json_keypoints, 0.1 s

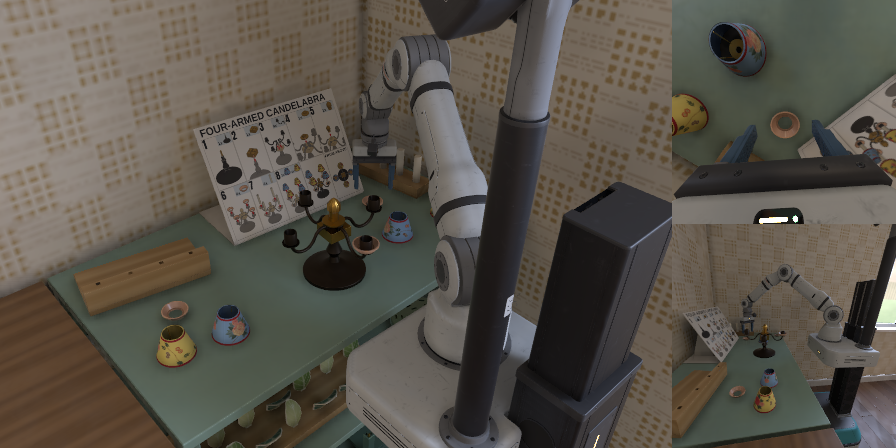R 618 -296 81, -1 1 -100, 66 75 0, 78. Base. Camera -419 694 928, 64 -53 -56, -64 -77 -1
{"arm": {"points": [619.2, -296.7, 201.1, 585.3, -333.0, 81.3, 650.0, -258.8, 81.0]}, "base": [0.0, 0.0, 0.000]}

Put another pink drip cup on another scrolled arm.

{"arm": {"points": [632.4, -310.2, 175.3, 600.0, -347.3, 55.4, 664.9, -273.3, 55.3]}}
